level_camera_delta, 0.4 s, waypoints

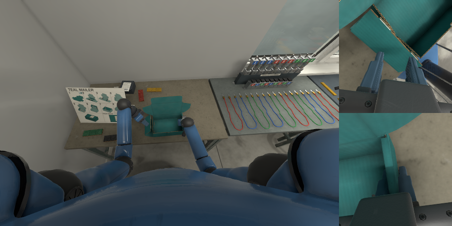R 104 829 434, -5 86 50, 100 0 10, 14. L -176 724 371, 36 93 -1, 64 -25 -73, 40. Base. Camera 858, 0 85 53, 100 0 0

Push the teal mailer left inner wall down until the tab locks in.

R500500500500500500495 L481509500486474484500 B500500500
